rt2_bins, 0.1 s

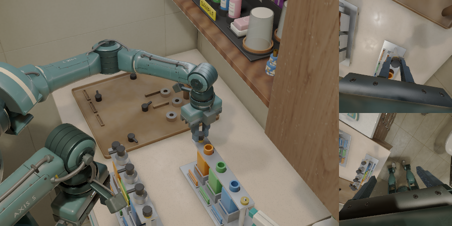R 416 -9 353, 0 0 -100, 0 -100 0, 110. L 458 487 143, 0 0 -100, 53 85 0, 25. Base. Camera 750 -380 1063, -30 67 -67, 92 39 -2

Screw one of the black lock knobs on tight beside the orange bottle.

0 128 128 128 128 128 128 0 128 128 128 128 128 125 219 128 128 128
